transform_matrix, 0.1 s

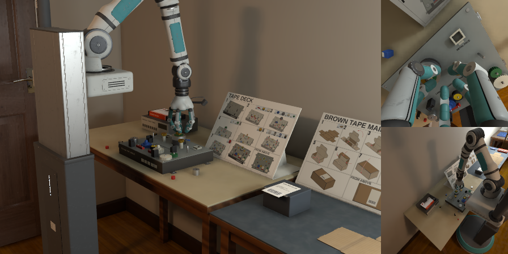R 412 -94 929, 0 0 -100, -100 8 0, 32, tips 0 -24 146, 23 -8 147, 14 19 146, -14 19 147, -23 -7 146. Base. Camera -816 -1682 1484, 60 75 -26, 78 -63 0
matrix: -0.084 -0.996 -0.002 0.412 -0.996 0.084 -0.005 -0.094 0.005 0.002 -1.000 0.929; gripper: 0.032; thumb: 0.000 -0.024 0.146; index: 0.023 -0.008 0.147; middle: 0.014 0.019 0.146; ring: -0.014 0.019 0.147; little: -0.023 -0.007 0.146
base: 0.000 0.000 0.000

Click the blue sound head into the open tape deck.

matrix: -0.036 -0.999 0.000 0.426 -0.999 0.036 -0.002 -0.080 0.002 0.000 -1.000 0.933; index: 0.022 -0.008 0.147; middle: 0.015 0.019 0.147; ring: -0.014 0.020 0.147
